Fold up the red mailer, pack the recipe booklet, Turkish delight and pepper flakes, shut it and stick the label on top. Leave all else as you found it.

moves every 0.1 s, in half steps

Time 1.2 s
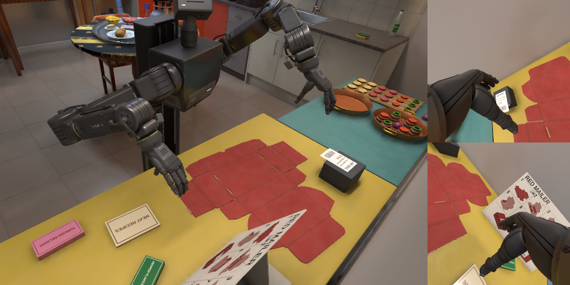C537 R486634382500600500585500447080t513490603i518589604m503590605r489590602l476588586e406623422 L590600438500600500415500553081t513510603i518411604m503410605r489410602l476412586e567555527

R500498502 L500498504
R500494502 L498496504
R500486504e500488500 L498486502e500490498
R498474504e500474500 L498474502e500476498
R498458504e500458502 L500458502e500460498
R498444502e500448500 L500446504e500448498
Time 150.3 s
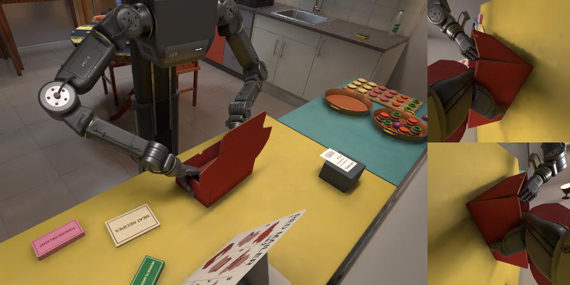C537 R503671407540583461568502573003t513529605i518544605m505545605r490545602l476544593e407600417 L540672449541584464567500575010t508477603i514457602m503452602r489452601l477448592e563623550

hold
Lt506482494
Lt506481494
Lt506492499i502495502m500497503r500500501l500504500
L502510498t505498501i503496503m500499503r500502501l500506500
L506500502t504499501m500500503r500503501
L508500504i502500502m500503501r500504500l500506500
L506500502i501503500m500505500r500505500
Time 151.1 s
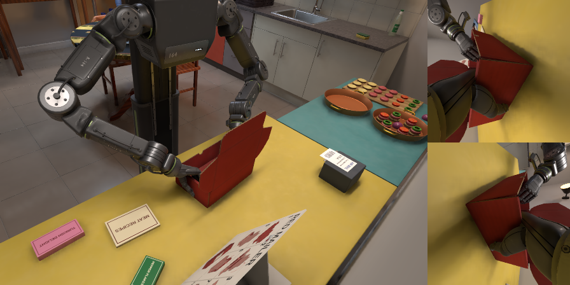C537 R503671407540583461568502573003t513529605i518544605m505545605r490545602l476544593e407600417 L541671449541583463567500574013t512477605i517452605m503452605r489455602l477454592e563623550

Li500505500m500505500
Lt500498500r501500500
L502500500t502482495i499507497m500503498r501503499l500501499
L504496500t504467485i499514492m501506495r501505498
Lt506459476i499519488m501509493r501506497
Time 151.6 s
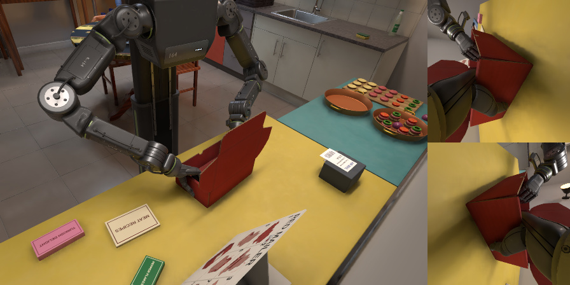C537 R503671407540583461568502573003t513529605i518544605m505545605r490545602l476544593e407600417 L541671450543583463567499575005t513474604i517457605m503456605r490456603l477456592e563623551

L502496500t505461477r501507497l501503499
Lt505461477i500520489m500510495
L502498500496502500500
hold
Lr501507496
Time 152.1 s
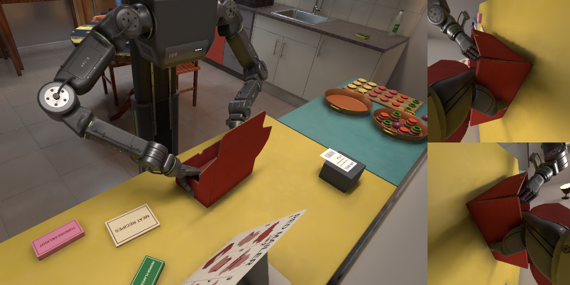C537 R503671407540583461568502574003t513529605i518544605m505545605r490545602l476544593e406600417 L541671450543583463566498575003t513473604i517458604m501457604r490457602l477457592e563623551

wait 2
L502504500t504465481i499516491m503508495r500505497
L502508500t503468485i499514493m503507497r500505498
L502514500t503471487i499513494m502506497r500504498
L502516500t502473488i499511494
L500518500t502474489i498510495m500505497
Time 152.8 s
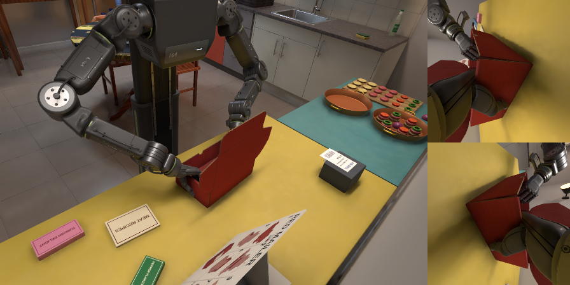C537 R503671407540583461568502573003t513529605i518544605m505545605r490545602l476544593e407600417 L541671449543582463566499575004t513474604i520458604m504457604r489457602l477457592e562623551

L500522498t502475490i496509496m500504498
L500524498m500504498r501503499l500501500
L500524498t503475490i497509496
Ll501501500
Lt504475491
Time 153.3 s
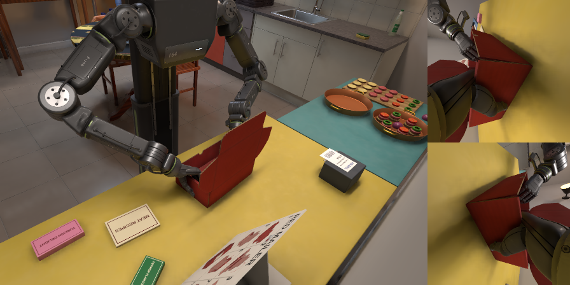C537 R503671407540583461568502573003t513529605i518544605m505545605r490545602l476544593e407600417 L540672449542583464566499575004t511475604i518458604m504457604r490457602l476457592e562623550

Lt504476491
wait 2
Lt502487496i499504498m500502499r500501500
L502524498t500500501i500501500m500501500r500500501l499500500
Lt500501500i500499500m500499500r500499500l500499500
Lt500501500i500498500m500498500r500498500l500498500
L504522498t501501499i500497500m500497500r500497499l501497500
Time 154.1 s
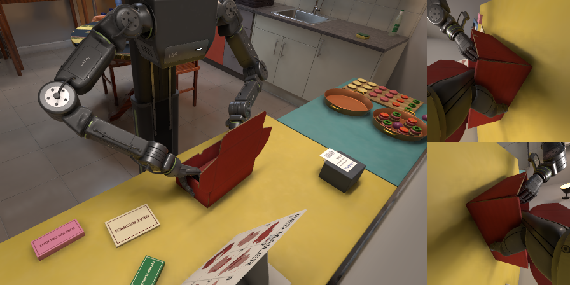C537 R503671407540583461568502573003t513529605i518544605m505545605r490545602l476544593e407600417 L540672449541584464567500574008t510478605i518458604m504457604r490457602l476457592e563623550

Lt501501499i500496500m500496500r500496500l500496500
Lt501502499i501496500m500496500r500496500l500496500
hold
Lt501502500
hold
hold
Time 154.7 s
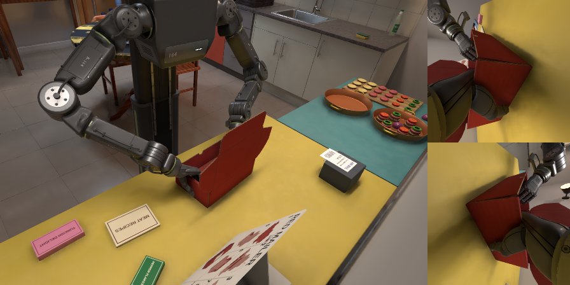C537 R503671407540583461568502573003t513529605i518544605m505545605r490545602l476544593e407600417 L540672449541584463567500574016t512481604i519453604m504452604r490452602l476452592e563623550

hold
hold
L504522498
Lt499500500
Lt499499500
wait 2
R502508502t502522492i499491496m500495498r500497499l500499499 L506516500t501504500i500489501m500490501r500491500l500489500
R502506504t500501500i500499500m500499500r500499500l500500501 L506510502t501511500i499483501m500485501r500486500l500485500
R502502504t500499500i500501500m500501500r500501500l500501500 L506504502t502518500i499479501m500480501r500482500l501481501
R502500504t500499500i500502500m500502500r500502500l500502500 L506500504t502518499i499484500m500484500l501485500
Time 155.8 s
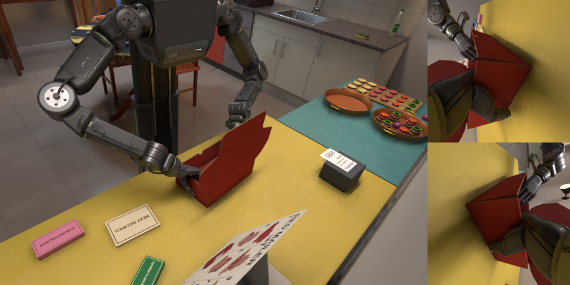C537 R503671408540583462568501574007t513526606i518545605m505545605r489545603l476544594e406600417 L540672449541584464567499574039t512490604i518438605m504438605r490439602l476438593e563623550

R502498506t500499499i500502499m500503499r500503500l500502500 L506494504t502514499r500488500
R502492508t500499499i500503500m500503500r500504500l500504500 L504486506t501508499r500493500l501494499
R496472512t500494499i500509500m500509500r500510500l500513500 L498468510t499498500l500496499
R490450516t500489499i500514501m500513501r500514500l500517499 L492448514t499492501
R483428519t500485499i500518501m499517501r500518500l500516499 L485428518t499491501
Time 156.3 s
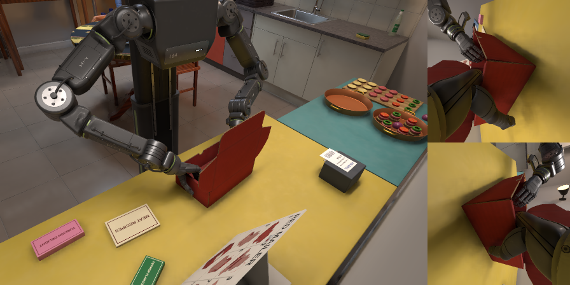C537 R503668408542582462567500574021t513520605i518554605m505554605r489555603l476556593e404598417 L540668450542582462567500574059t513500604i518428605m504428605r490428602l477426592e563623552

R481416521t500485499i499519500m499518500l501517499 L481416519
R481408521t500491500i499512500r500511500l501513499 L479408519
R483406519r500507499 L481406519
R486428514i500502500l500503499 L486430514t500499500
L492458510
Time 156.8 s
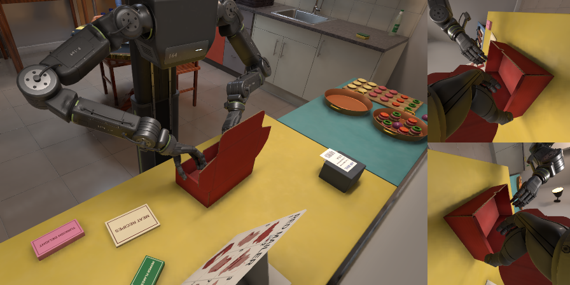C537 R499651412542582462567500574053t513506604i517571605m504572605r489572602l477574592e398588416 L537651453542582462567500574053t513494604i518428605m504428605r490428602l477426591e566620553

Rr500501500
hold
hold
R500500504
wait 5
L500502504
hold
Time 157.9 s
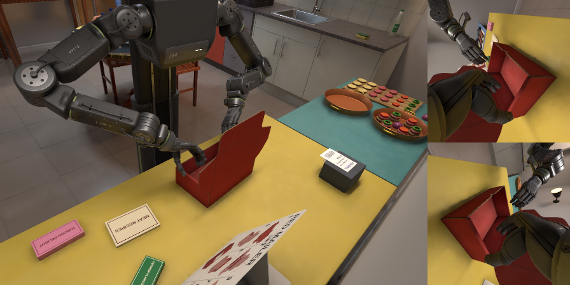C537 R499649412543582462567500574053t513506604i518572605m504572605r489573602l477574591e397586416 L536649454542582462567500574052t513493604i518428605m504428605r490428602l477426591e567620553

hold
hold
hold
R494482492506516500500 L516468516498494512500t500495500i500505500m500505500r500505500l500506500
R486468484512532500500 L533442529497488526500
R481462479518546497500 L549432539493480546500t500495500i500505500r500505500l500505500
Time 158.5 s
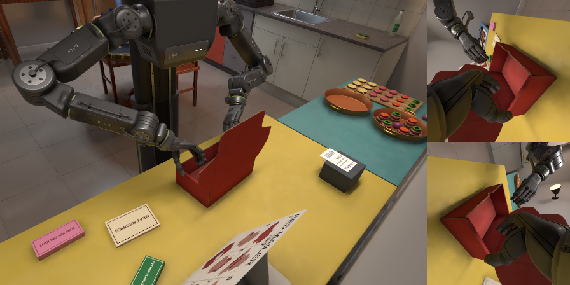C537 R498648411540583461572498570053t513506604i518572605m504572605r489573602l477574591e396585416 L538646455539584462565504576046t513490605i518432605m504432605r490431602l477431592e569618555

R481470481522556497500 L555444542492474560500t500497500i500502500m500501500r500503500
R483478480524560497500 L557460544490470570500t501485498i500508500m500503500
R485486480526562497500 L559470542490468574500t500498500i500501500m500501500
R485488480526564497500 L559480542490468576500t501485497i500508499m500505499
R483490480526564497500 L559484542490468576500t499506501i500497500m500500501
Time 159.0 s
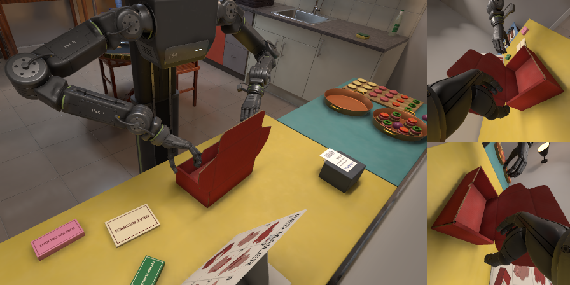C537 R494643407526589462593488536053t513506604i518572605m504572605r489573602l477574591e392583418 L548638463506592462541532585032t513481604i518437605m504435605r490434602l477432592e575606571

R483492478526564497500 L557488544490468574500
R483494478526564497500e492514512 L557490544490466574500e516424558
R483496478524562497500 L559494544490466572500m500499500e502444552
R485496480524562497500 L559496542492466572500e478480553
R485496480524560497500 L561498542492466572500
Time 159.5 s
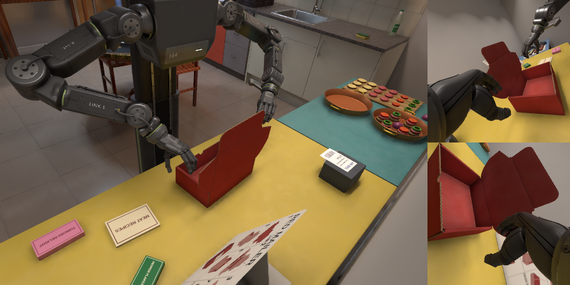C537 R490643403513595470598484492053t513506604i518572605m504572605r489573602l477574591e390585421 L558636471470584454502549587039t512486605i518435605m504434606r490434602l477432592e576593583

R483498480524562497500 L559500544490466574500
R481498479524562497500 L560502548488466574500
R481498479524564497500 L558502550488466574500
R481500477524564497500 L558504552488466576500e419554530
R481500477524564499500 L558506550488466576500e419556522
